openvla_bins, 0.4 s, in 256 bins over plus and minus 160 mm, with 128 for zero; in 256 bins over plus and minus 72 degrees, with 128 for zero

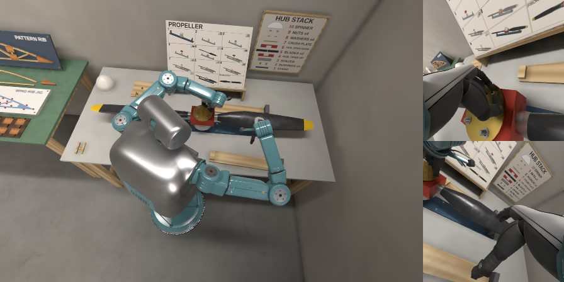R 230 -50 1067, -4 47 88, 31 -83 46, 96, tips 15 -22 118, 21 115 118, 4 117 120. L -25 -208 1280, -4 47 88, 66 68 -33, 8, tips 17 -30 107, 18 -63 108, 7 -43 73. Base. Camera 1199, 4 -47 -88

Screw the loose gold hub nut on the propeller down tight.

128 128 128 128 128 128 255 128 128 128 128 128 128 128 128 128 128 128 128 128 128 128 2 128 125 127 128 132 128 127 127 129 128 128 128
